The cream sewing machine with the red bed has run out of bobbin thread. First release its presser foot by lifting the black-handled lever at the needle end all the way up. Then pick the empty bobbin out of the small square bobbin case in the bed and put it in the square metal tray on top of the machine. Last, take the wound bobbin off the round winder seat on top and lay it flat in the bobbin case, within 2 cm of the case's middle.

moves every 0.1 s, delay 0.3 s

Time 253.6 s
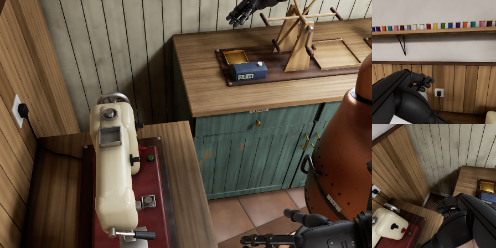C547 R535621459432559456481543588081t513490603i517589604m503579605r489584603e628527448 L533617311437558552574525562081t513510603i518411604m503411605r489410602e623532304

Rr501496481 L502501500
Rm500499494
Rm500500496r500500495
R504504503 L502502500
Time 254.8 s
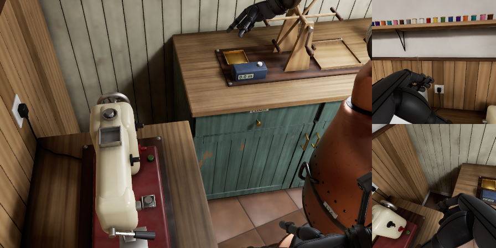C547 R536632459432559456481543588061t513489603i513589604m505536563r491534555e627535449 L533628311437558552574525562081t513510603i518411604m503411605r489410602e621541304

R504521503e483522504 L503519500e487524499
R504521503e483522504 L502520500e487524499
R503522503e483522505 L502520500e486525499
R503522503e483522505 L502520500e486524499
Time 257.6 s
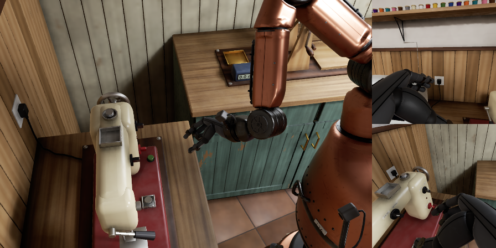C547 R505675396424559472481520596031t512510604i512569605m505536562r491534555e562583434 L533647311437558552574525562081t513510603i518411604m503411605r489410602e623562304

R482528449506501503500
R481536456505501503500
R483543466505501503500e495563459
R487546478505500503500
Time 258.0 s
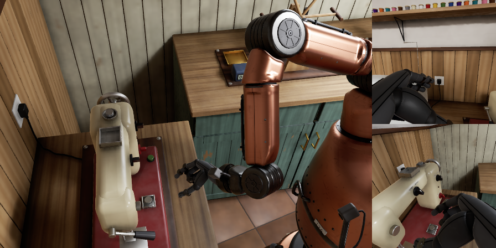C547 R498685371421558479482511598031t512510604i512569605m505536562r491534555e553600409 L533647311437558552574525562081t513510603i518411604m503411605r489410602e623562304

R490544489504500502500
R494534496503500502500
R498521500
R501510501
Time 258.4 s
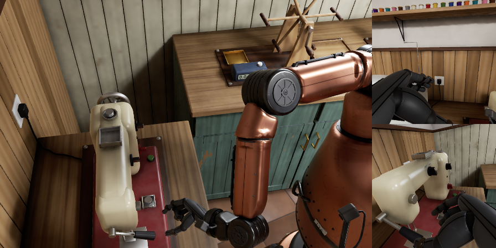C547 R491704358418556485483502599031t512510604i512569605m505536562r491534555e552622391 L533647311437558552574525562081t513510603i518411604m503411605r489410602e623562304

hold
hold
hold
hold
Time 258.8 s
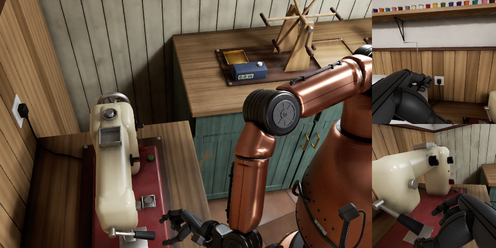C547 R489711357418555486483500599031t512510604i512569605m505536562r491534555e553632387 L533647311437558552574525562081t513510603i518411604m503411605r489410602e623562304

R503500502
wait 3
R498504501t500506500i500495500
R492508500
R485514500500501499500i500495500
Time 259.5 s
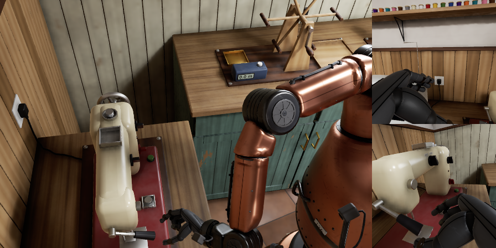C547 R490711357418555486483500599031t512510604i512569605m505536562r491534555e552632387 L533647311437558552574525562081t513510603i518411604m503411605r489410602e622562304

R480517501t501504500i501496500
R483515502500501499500t502515497i502485497m500500498r500500499
R489509502t501506499i501494499m500500499r501500500
R497504501t499497501i499503501m500500501r500500501
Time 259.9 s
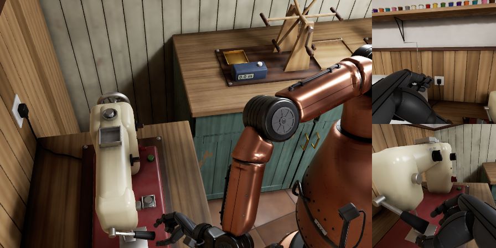C547 R484716357418556487484500599023t512515604i513564605m505536562r491534555e553636386 L533647311437558552574525562081t513510603i518411604m503411605r489410602e622562304

Ri499507502m500500501r500500501
R503500501t499494501
Rt500498500
hold
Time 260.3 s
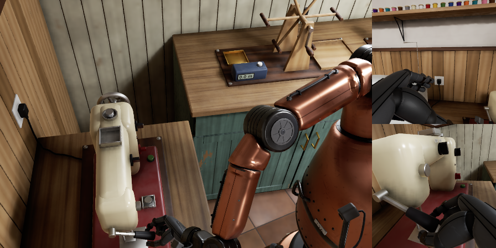C547 R479720357418556487485500599016t513520604i513560605m505536562r492534555e554643385 L533647311437558552574525562081t513510603i518411604m503411605r489410602e623562304

hold
hold
R502500501
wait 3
R503499501t500506500i500493500
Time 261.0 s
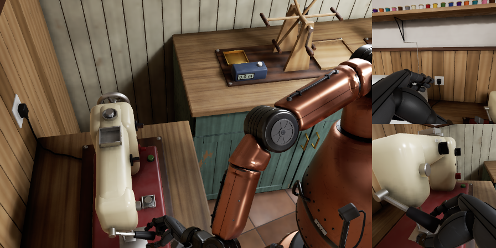C547 R479720357418556487485500599021t512516605i513563606m505536562r492534556e554644385 L533647311437558552574525562081t513510603i518411604m503411605r489410602e622562304

hold
Rt500506500i500493500
Rt500505500i500493500
Rt500504500i500493500
Rt500504500
Rt500505500i500498499
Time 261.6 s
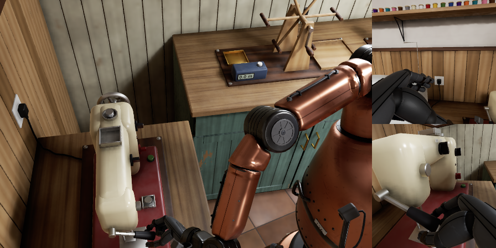C547 R479720357418556487485500599012t513522605i513557606m505536562r492534556e554644385 L533647311437558552574525562081t513510603i518411604m503411605r489410602e622562304

Rt500505500
Rt501507498i502488497
Rt502518493i504476491m500500498r500500498
Rt504528486i507466483m500500497
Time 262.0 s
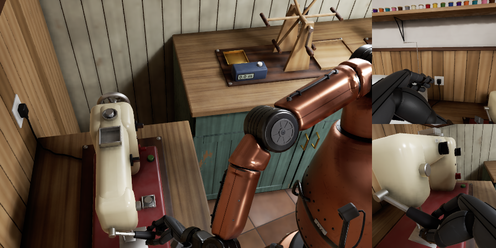C547 R479720357418556487485500599006t513526605i513553606m505536562r492534556e554644385 L533647311437558552574525562081t513510603i518411604m503411605r489410602e622562304

Rt504530484i507466480r500500497
R505495501501500499500t504530484i506467481m500500497
R508488501501500496500r500500498
R510480501501499493500m500500497r500500498
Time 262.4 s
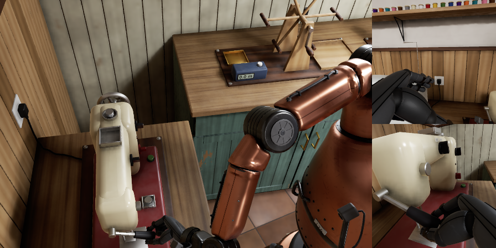C547 R479720357418556487485500599002t513529604i514550606m505537560r492534554e554644385 L532647311437558552574525562081t513510603i518411604m503411605r489410602e622562304

R511472501501499490500t504527486r500500498
R509467501502500488500
R507466500502500486500i506473484m500500498r500500498
R503466499502500486500i505476486m500500498r500500498
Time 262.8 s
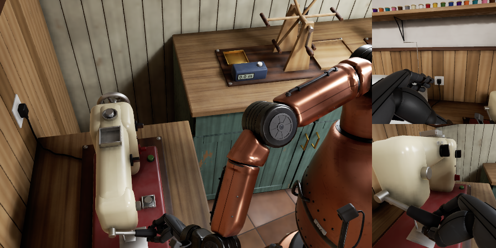C547 R480717357422561488484500599000t513531603i513548605m505537557r492534552e553639387 L532647311437558552574525562081t513510603i518411604m503411605r489410602e623562304

R500466499502500486500m500500498
R499469499502500488500m500501498r500501498
R499475499501499491500i506475485
R500482499501499494500t506522489
